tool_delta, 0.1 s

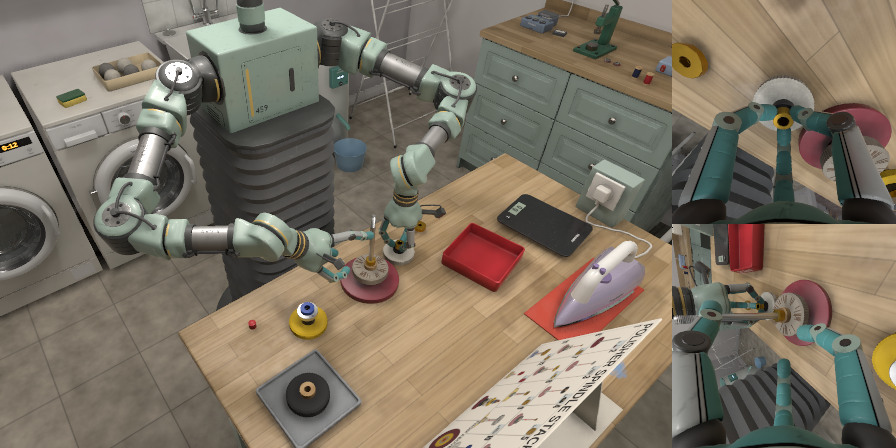R 17 802 752, 63 67 39, -66 73 -17, 79, tips 0 -81 147, 22 13 147, -31 18 147. L 166 898 896, 0 100 0, 41 0 -91, 18, tips 0 16 146, 16 -9 146, -15 -9 145. Base. Camera 941, 0 68 73, 100 0 0

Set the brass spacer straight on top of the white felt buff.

R500500500500500500501t500495499i496498500m500500500 L500500501500500500486t500500500i499501500m501501500 B500500500
